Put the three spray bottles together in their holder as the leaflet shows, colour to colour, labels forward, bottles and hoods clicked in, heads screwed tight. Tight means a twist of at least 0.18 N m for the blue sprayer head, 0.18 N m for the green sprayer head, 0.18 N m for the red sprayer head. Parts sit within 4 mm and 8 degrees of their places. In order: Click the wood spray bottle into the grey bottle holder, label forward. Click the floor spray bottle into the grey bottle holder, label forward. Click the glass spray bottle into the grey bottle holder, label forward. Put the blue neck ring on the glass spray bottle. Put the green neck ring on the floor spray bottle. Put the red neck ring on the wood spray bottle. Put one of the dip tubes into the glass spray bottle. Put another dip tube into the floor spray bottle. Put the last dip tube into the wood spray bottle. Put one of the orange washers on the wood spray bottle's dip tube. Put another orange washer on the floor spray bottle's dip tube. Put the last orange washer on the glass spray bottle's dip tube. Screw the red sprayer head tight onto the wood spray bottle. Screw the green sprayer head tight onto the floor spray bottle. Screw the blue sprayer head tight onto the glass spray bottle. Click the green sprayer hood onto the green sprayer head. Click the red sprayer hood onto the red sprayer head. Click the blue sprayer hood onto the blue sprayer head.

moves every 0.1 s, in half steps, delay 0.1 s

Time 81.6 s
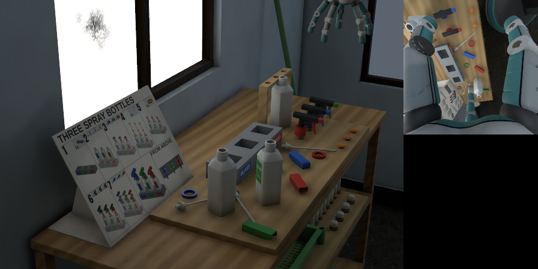C523 R601623723500600500489500401158t500410647i585472647m553573647r447573647l415472647e675500688

R502498501
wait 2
Re507508498
Re510514495
R504496499e513516493
Re513516493
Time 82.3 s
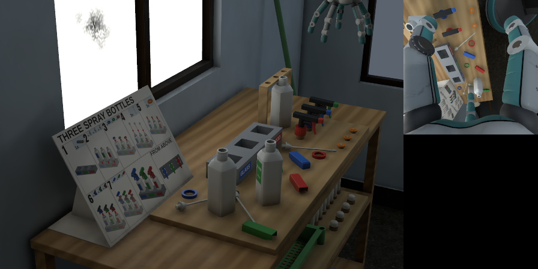C523 R601623723500600500489500401158t500410647i585472647m553573647r447573647l415472647e676501687

Re513520493
Re514524494
Re517528493
R502496501e517532493
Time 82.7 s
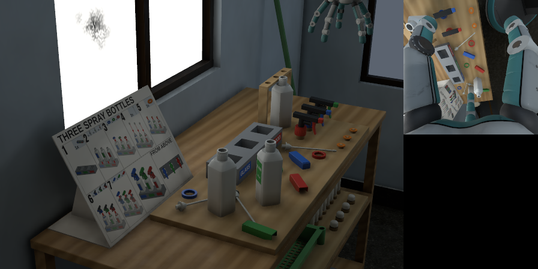C523 R601623723500600500489500401158t500410647i585472647m553573647r447573647l415472647e679506686

Re518534491
Re517536493
Re517536493
Re515536492
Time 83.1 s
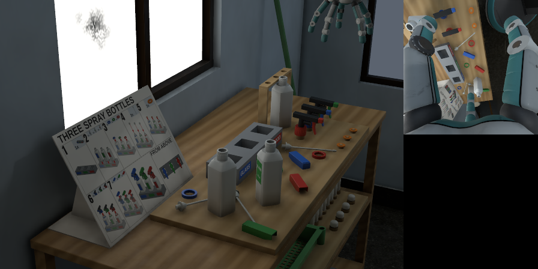C523 R601623723500600500489500401158t500410647i585472647m553573647r447573647l415472647e683513684

Re514536494
Re514536494
Re513536493
Re512536495
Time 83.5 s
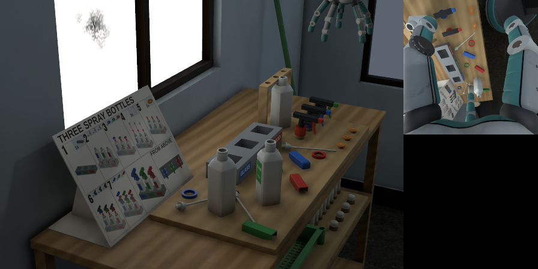C523 R601623723500600500489500401158t500410647i585472647m553573647r447573647l415472647e687523682

Re512536495
R502500501e510538495
Re510538495
Re510538495
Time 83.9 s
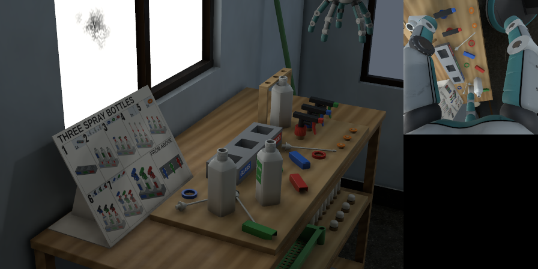C523 R601623723500600500489500401158t500410647i585472647m553573647r447573647l415472647e689529681

Re508532496
Re505524497
Re503520499
Re503516499
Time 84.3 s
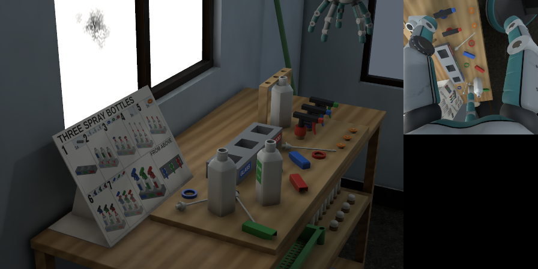C523 R601623723500600500489500401158t500410647i585472647m553573647r447573647l415472647e690536680

hold
R502500501e502508501
hold
hold
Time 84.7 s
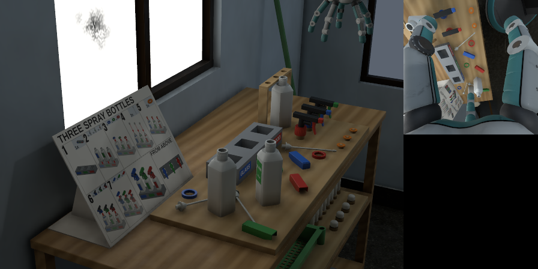C523 R601623723500600500489500401158t500410647i585472647m553573647r447573647l415472647e691539680

hold
hold
B501502498
B504510491
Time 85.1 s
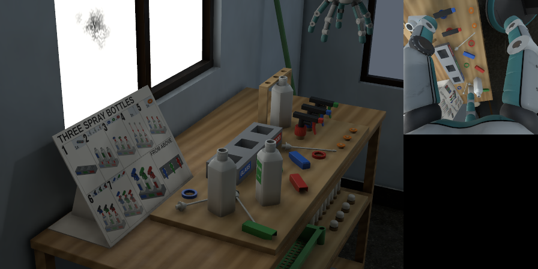C523 R601623723500600500489500401158t500410647i585472647m553573647r447573647l415472647e691539680

R502500501 B508521481
B513533472
B517543463
B521550456
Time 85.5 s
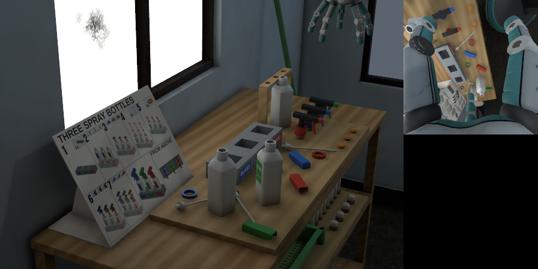C523 R600623721500600500482500402158t500410647i585472647m553573647r447573647l415472647e687539673

B523554452
B524556450
B524557449
B523554451
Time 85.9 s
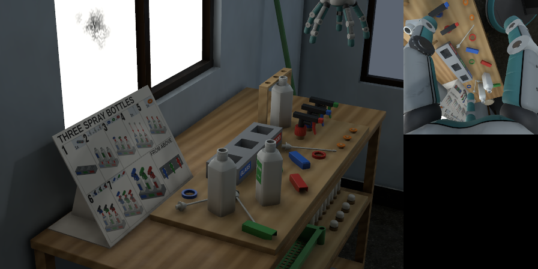C523 R595623716500600500468500405158t500410647i585472647m553573647r447573647l415472647e675539656

B521549455
B518542462
B513534470
B509523479
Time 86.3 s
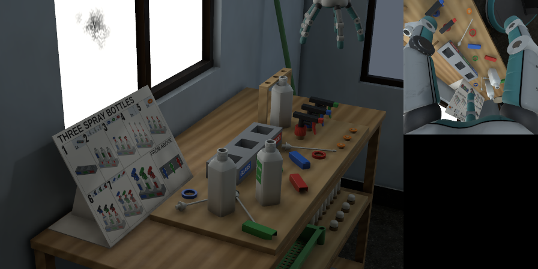C523 R590623712500600500456500410158t500410647i585472647m553573647r447573647l415472647e661539642

B504511489
hold
hold
hold
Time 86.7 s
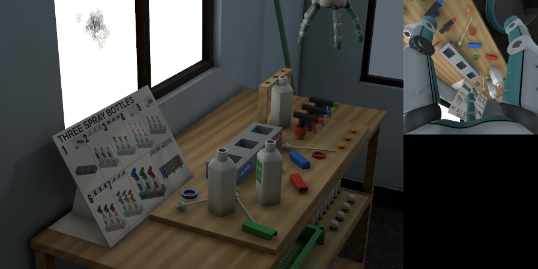C523 R590623712500600500453500412158t500410647i585472647m553573647r447573647l415472647e657539638

hold
hold
hold
hold
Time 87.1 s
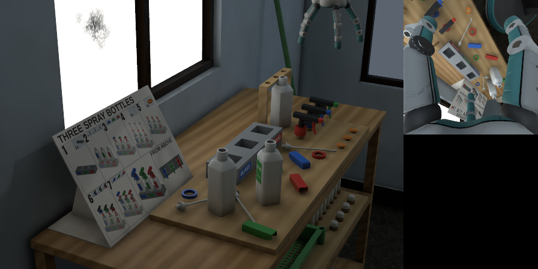C523 R589623712500600500453500412158t500410647i585472647m553573647r447573647l415472647e657539638

R501498498
R491490487500496500500t500504500i496501500m498497500r502497500l504501500
R479484473500492500500t500507500i493502500m496494500r504494500l507502500
R470494461500488500500t500510500i491503500m494492500r506492500l509503500
R465508458500486500500t500510500i491503500m494492500r506492500l509503500
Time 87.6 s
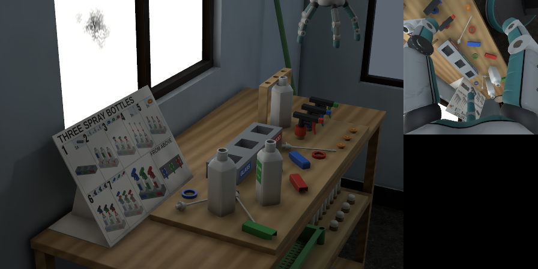C523 R587621709500600500456500410156t500414647i581473647m550569647r450569647l419473647e657539637

R464516455500486500500t500508500i490503500m494492500r506492500l510503500
R464518455499486502500t500506500i490503500m494492500r506492500l510503500
R463516457499486502500t500505500i490504500m494491500r506491500l510504500
R464516455500486500500t500506500i490504500m494491500r506491500l510504500
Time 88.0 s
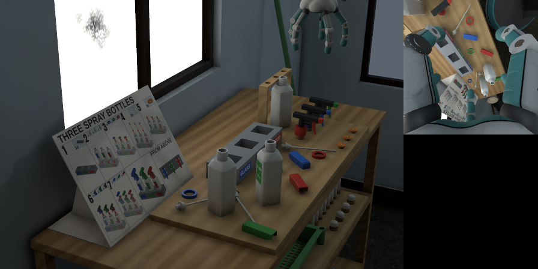C523 R578625699500600500466500406131t500426647i569477647m543559647r457559647l431477647e655539636

R464518455500486500500t500507500i490504500m494491500r506491500l510504500
R465520458499486502500t500507500i489503500m493491500r507491500l510503500
R465520458499486502500t500508500i489503500m493491500r507491500l511503500
R465520458499486502500t500508500i489503500m493491500r507491500l511503500
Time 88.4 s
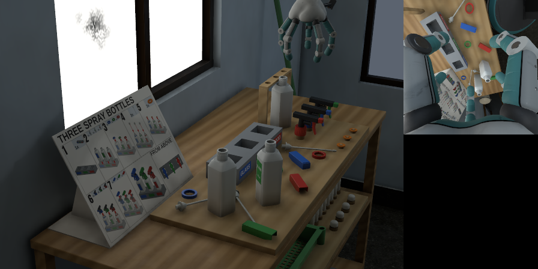C523 R569629689500600501476501403109t500434647i557482647m535548647r465548647l443482647e652540636

R465520458497486501500t500509500i489504500m493491500r507491500l511504500
R466520456498486499500t500509500i489504500m493491500r507491500l511504500
R464518455500488500500t500509500i489504500m493490500r507490500l511504500
R465518458499488502500t500509500i489504500m493490500r507490500l511504500
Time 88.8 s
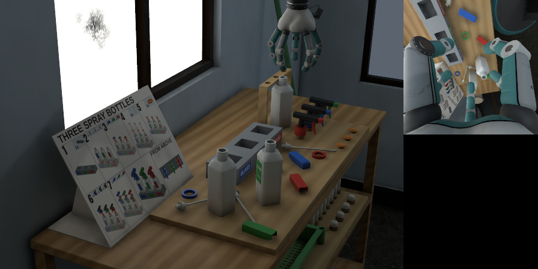C523 R561634679501600500487500401083t500444647i544486647m527538647r473538647l456486647e648541636

R465518458499488502500t500510500i489504500m493490500r507490500l511503500
R465518458499488502500t500511499i494502499m496495499r504495499l506502499
R465520458500488500500t500511499i494502499m497495499r503495499l506502499
R465520458500488500500t500511500
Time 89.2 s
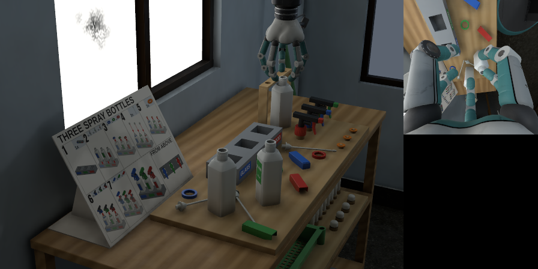C523 R551639668500600500498500400056t500459647i532490647m519527647r481527647l468490647e641543636

R465520458499488502500t500503500i498500500m499499500r501499500l502500500
R465518458499488502500t500509497i484505494m490486494r510486494l516505494
R467518458499488502500t500501500i499500500m499500500r501500500l501500500
R465520458500490500500t500503501m501502501r499502501
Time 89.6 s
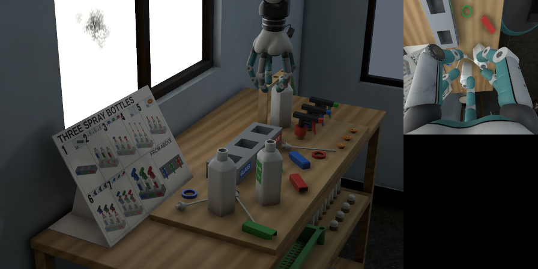C523 R543644659500600500507500400037t500468645i523493644m514519644r486519644l477493644e634545635

R465518458500490500500t500504499i497501499m498498499r502498499l503501499
R465520458497490501500t500517492i478507488m487481488r513481488l522507488
R465518458497490501500t500500501i502499501m501501501r499501501l499500501
R465518458500490500500t500495503i510497504m506508504r494508504l490497504
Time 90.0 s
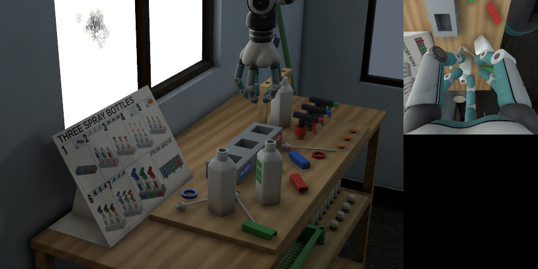C523 R534648649500600500515500401018t500478642i514496640m509512640r491512640l486495640e626548633

R465520458500490500500
R465520458499490502500
R467520458499490502500i503499501m502503501r498503501
R467520458499492502500
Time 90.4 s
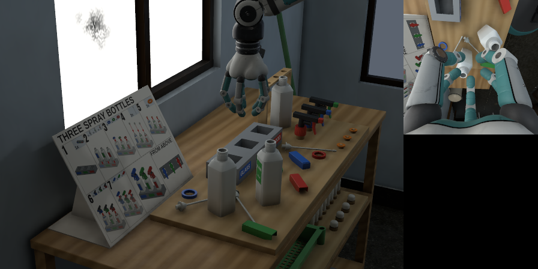C523 R526653641501600500522500402042t500470646i527491646m517523646r483523646l473491646e620551631

R465522458499492502500
R465522458500492500500
R467524458500492500500
R470526461499492502500
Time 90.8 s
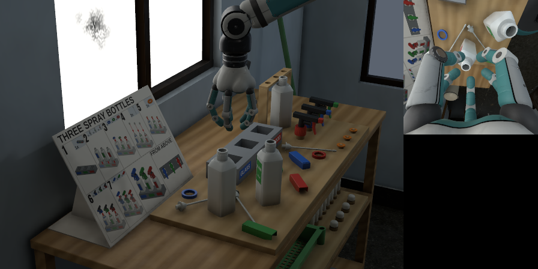C523 R518658631501600500528500404044t500470647i528491646m518524647r482524647l472491646e613557628

R476530470499494502500
R483532480
R492520491
hold
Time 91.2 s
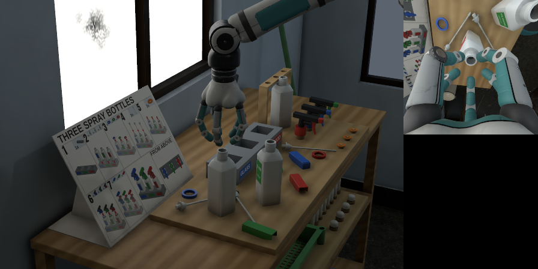C523 R512665624500600500532500405044t500470647i528491646m518524647r482524647l472491646e606562626

R504496501
hold
hold
R502498501500498500500
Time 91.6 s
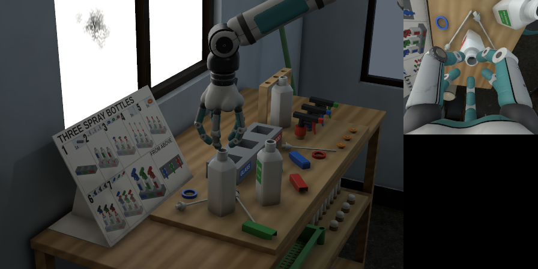C523 R512666624500600500532500405044t500470647i528491646m518524647r482524647l472491646e606563625

R504504501
R508518502
R508526502
R506530502
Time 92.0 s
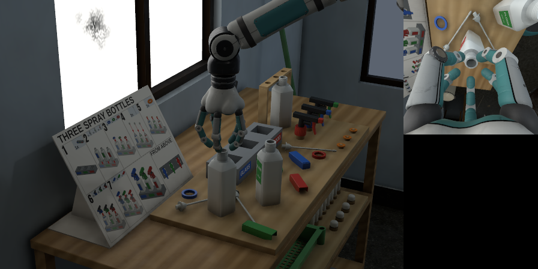C523 R512669624500600500533500406044t500470647i528491646m518524647r482524647l472491646e605563625

R504528501
R502528501
R502520501
hold
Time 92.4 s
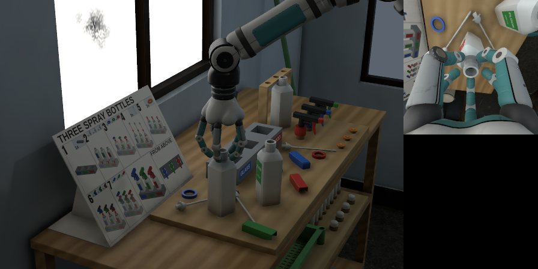C523 R512676624500600500533500406044t500470647i528491646m518524647r482524647l472491646e603565625

hold
Rt500502500i499500500m499499500r501499500l501500500
Rt500505500i495501500m497496500r503496500l504501500
Rt500508500i492502500m495493500r505493500l507502500
Rt500510500i490503500m494491500r506491500l510503500
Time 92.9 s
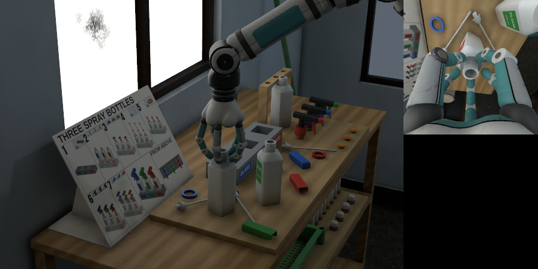C523 R512676624500600500533500406036t500475647i524492647m515521647r485521647l475492646e603566625

Rt500511500i489504500m493490500r507490500l511504500
Rt500510500i490504500m495493500r505493500l511504500
Rt500505497i492503495m495493495r505493495l506502496
Rt500512490i481506486m488484486r512484486l516505487
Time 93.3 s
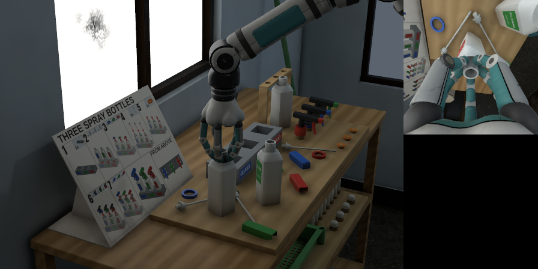C523 R512676624500600500533500406024t500481649i519494649m512516649r488516649l482494648e603566625

Rt500519485i472508478m483476478r518476477l526508479
Ri473508480m484478480r517477480
Rt500519488m484479482r516478482l524509483
Ri474507482m485479483
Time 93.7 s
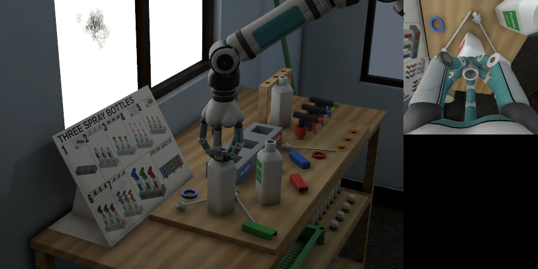C523 R512676624500600500533500406021t500481645i518495646m510514645r489515645l483493645e603566625

Rt500519489
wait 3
Rl523510484
R506496502
hold
R504496501
hold
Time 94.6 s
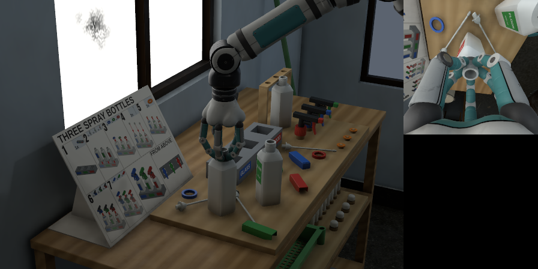C523 R513676624500600500533500406021t500481646i517495646m510514645r489515646l483494645e603565626

hold
R504474508498504499500
R507450519497514501500i473506481
R516438551499538502500
R526440584499564502500
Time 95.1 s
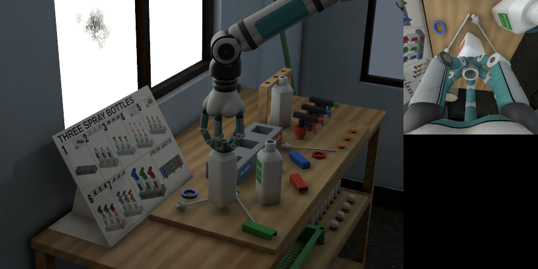C523 R513669627500600499524500403021t500481646i517494646m511514645r489515645l483494645e605563627

R533446602498578499500
R537454610498584499500
R538466612501588498500
R540478613501588498500
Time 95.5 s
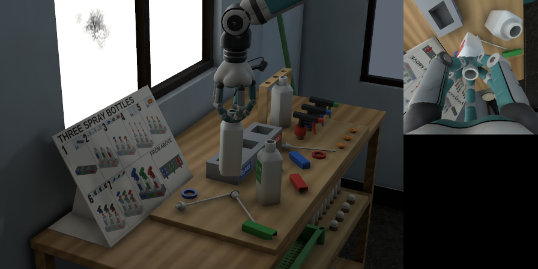C523 R520658650499600499464498407021t500481646i517494646m511514645r489515645l483494645e614557634

R540488615501588498500
R539492617501588498500
R541496617501588498500
R542496616500588500500t500519488i473505481m486479483r515478483l523511484
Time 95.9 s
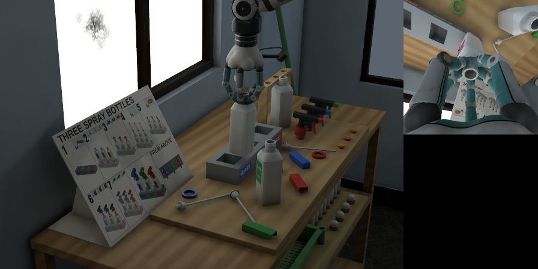C523 R529656676500600499413499450021t500481646i517494646m511514645r489515645l483494645e618555643

R542496616502586501500
R541498617503586499500
R541500617501588498500
R541500617500588500500
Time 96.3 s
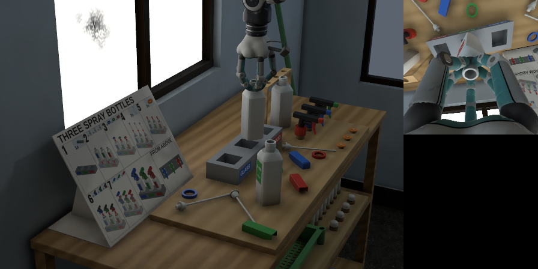C523 R538656702500600500401500515021t500481645i517494646m511514645r489515646l482494645e620556653

R540504615500584500500
R538508606500578500500
R528518578502556501500
R517524545502534501500
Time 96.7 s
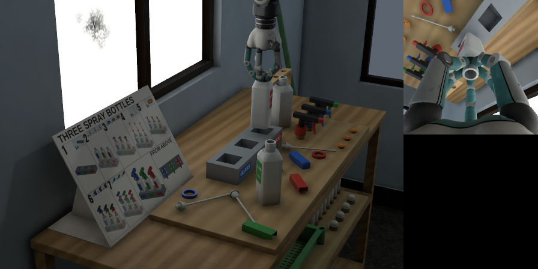C523 R546658726500600499428500569021t500481645i517494646m511514645r489515646l482494645e621561664

R507516517
R501504503500504500500
Rr514477483l523509484
hold
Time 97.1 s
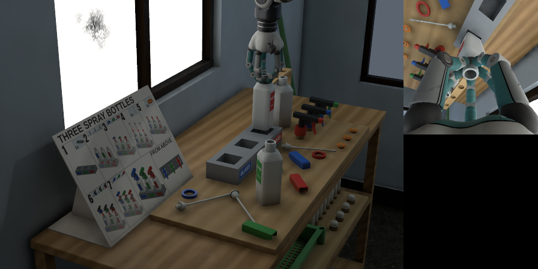C523 R547661730500600499436500577021t500481645i517494646m511514645r489515646l482494645e620564667

R503498499502498501500
hold
R501500498500500500500
R501508496
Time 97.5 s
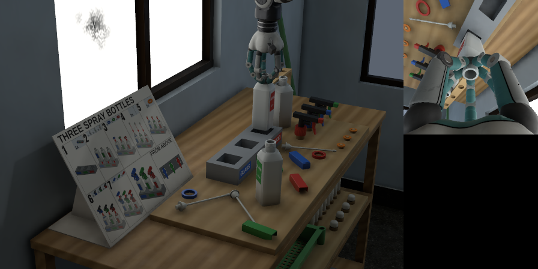C523 R547661730500600500435500576021t500481645i517494646m511514645r489515646l482494645e620563667

R501516496
R501522498m485480484r514478483
R502518501
hold
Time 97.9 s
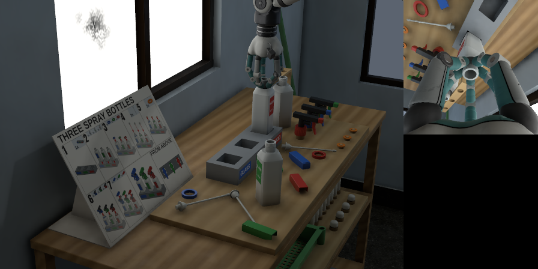C523 R547666729500600500436500577021t500481645i517494646m511514645r489515646l482494645e619565668

R503498499
hold
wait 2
R502516501
R502534501
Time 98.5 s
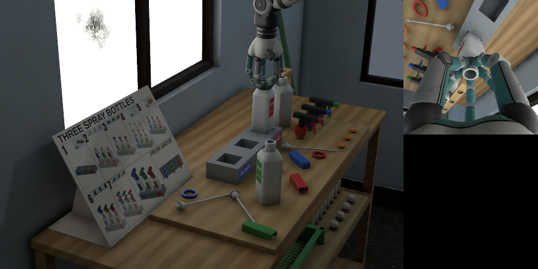C523 R547666729500600500436500577021t500481645i517494646m511514645r489515646l482494645e619565668

R502540501
R503534499
R503528499
R503528499
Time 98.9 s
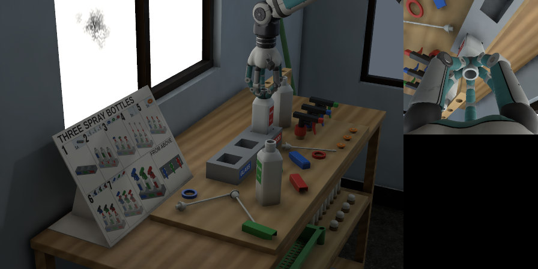C523 R547673729500600500436500577021t500481645i517494646m511514645r489514645l482494645e617567669

R503528499t500519489i474509482m484479482r516478482l525509483
R503526499
R503516499
R503504499
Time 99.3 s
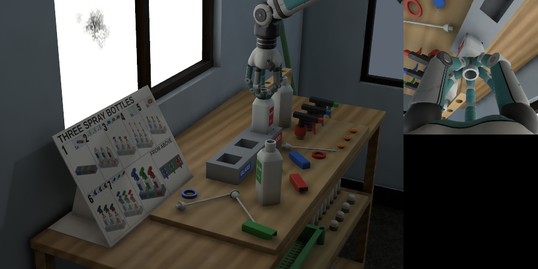C523 R547674729499600500436499576021t500481645i517494645m511514645r489515645l483494645e617568670

R503502499
hold
hold
R503498499
hold
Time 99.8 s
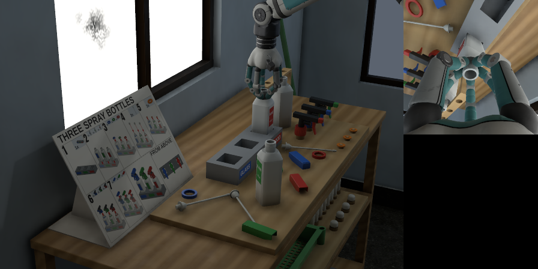C523 R547674729500600500436500576021t500481645i517494645m511514645r489515645l483494645e617567670

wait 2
Rt500512494i483505490m490486490r510486490l515506491
Rt500502499i497501499m498497499r502497499l503501499
Rt500499500i501500500m500501500r499500500l499500500
hold
Rt500499499i500500499m500500499r500500499
Ri500500499m500500499r500500499l500500499
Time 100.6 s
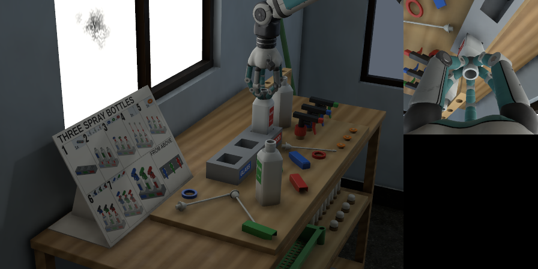C523 R547673729500600500436500576025t500479645i520494646m512516646r488516646l481493646e617567669

Rt500498500i501499500m501501500r499501500l499499500
Ri502499500m501501500r499501500l498499500
R502490501t500498500i503499500m502502500r498503500l497499500
R502470501t500494500i507498500m506508500r495507500l494498500
R501452490t500493501i508498501r495507501l493498501
R501444469500498500500t500494501i506498501m504506501l494499501
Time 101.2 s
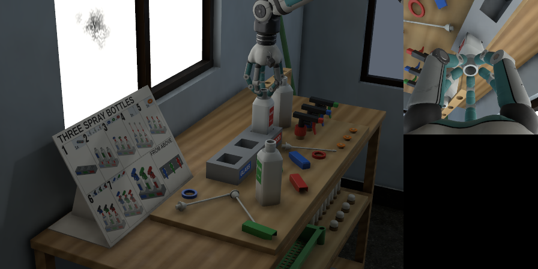C523 R547669729500600500436500577036t500474645i524492646m515521645r484521645l476491645e618566669

R500450439501494498500
R500468406500490500500
R499486382500486500500l499500500
R499496376500486500500
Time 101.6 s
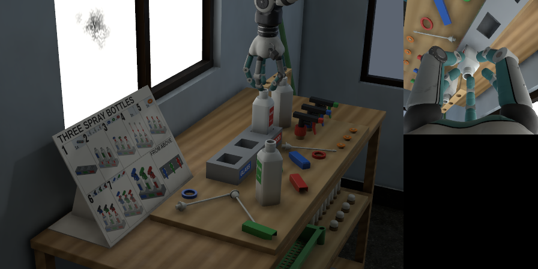C523 R546661713500600500431500573045t500470646i528491646m518524646r482524646l472491646e622558660

R497500375500484500500i501500500l499500500
R499502376498482499500
R499502376498482499500
R499502376498482499500
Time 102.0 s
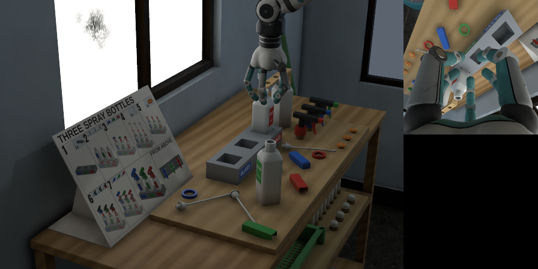C523 R545661681500600501421500562045t500470646i529491646m518525646r482524646l471491646e627550645

R501502377498480499500
R501502377499478502500
R498504378499478502500
R499508382498480499500
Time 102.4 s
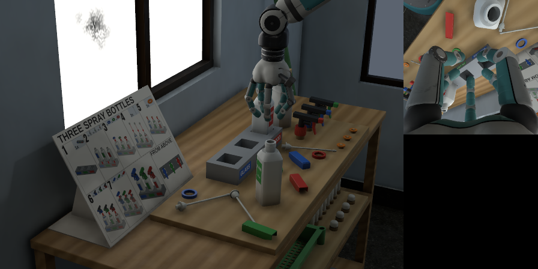C523 R545662657500600501413499550045t500470646i529491646m518525646r482524646l471491646e630547637

R499516401498482499500
R501526435498488499500
R502526467498494499500
R502512488
